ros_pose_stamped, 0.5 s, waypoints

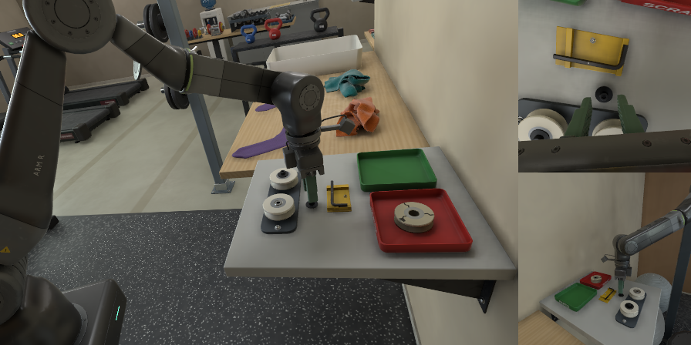R 641 133 47, 0 0 -100, -11 -99 0, 34. Camera 495 -420 467, 7 85 -52, 96 -19 -19
pose: {position: {x: 0.6407, y: 0.1326, z: 0.0469}, orientation: {x: 0.999, y: -0.053, z: -0.001, w: 0.001}}
gripper: {position: 0.0337}

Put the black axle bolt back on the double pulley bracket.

pose: {position: {x: 0.6405, y: 0.1329, z: 0.0274}, orientation: {x: 0.999, y: -0.053, z: 0.000, w: 0.001}}
gripper: {position: 0.0266}
